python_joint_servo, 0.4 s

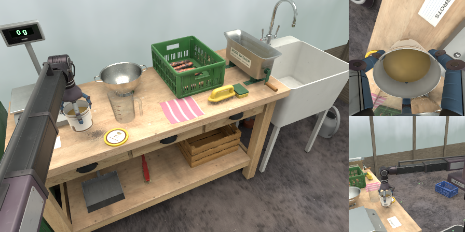R joints -76 182 224 0 -90 -15, 253 823 1016, 0 0 -100, -2 100 0, 99, tips 0 -58 147, 51 28 147, -49 27 147. Torso joints 783. Camera 315 -136 1720, 29 70 -65, 91 -41 -3
arm.servo_j([-1.330, 0.182, 0.224, -0.002, -1.571, -0.260])
arm.gripper.move(0.099)
arm.move_thumb(0.000, -0.058, 0.147)
arm.move_index(0.051, 0.028, 0.147)
arm.move_middle(-0.049, 0.027, 0.147)
torso.move(0.783)

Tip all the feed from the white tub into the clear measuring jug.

arm.servo_j([-1.307, 0.190, 0.233, 0.050, -1.555, -0.275])
arm.gripper.move(0.084)
arm.move_thumb(0.000, -0.050, 0.148)
arm.move_index(0.033, 0.019, 0.146)
arm.move_middle(-0.031, 0.018, 0.145)
